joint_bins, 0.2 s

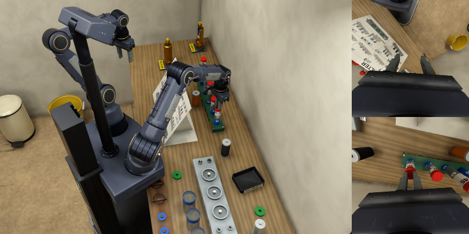R joints -32 58 -32 70 8 61 18, 576 -86 169, 1 0 -100, 18 98 0, 14. L joints 19 -20 14 111 -15 86 16, 263 302 393, 0 0 -100, -35 94 0, 56. Torso joints 573. Base. Camera -315 -980 1416, 39 56 -73, 81 -58 -2

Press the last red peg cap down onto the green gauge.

126 124 127 128 127 132 129 107 128 128 128 128 128 128 128 130 128 128 128 128
